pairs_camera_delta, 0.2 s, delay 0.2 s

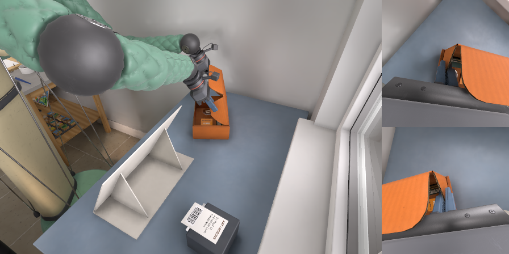R 97 -79 918, 56 64 52, -9 67 -74, 3. L 113 -227 1091, 56 67 48, -6 62 -78, 3. Base. Camera 700, -4 -77 -64

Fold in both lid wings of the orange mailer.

R: position x=-25 y=+17 z=+21 rotation rx=-2.9 ry=+11.8 rz=-11.3 grip=-2 | L: position x=-24 y=+21 z=+17 rotation rx=+0.1 ry=+9.4 rz=-14.5 grip=-3 | base forward=+0 left=+0 turn_left=+0.0
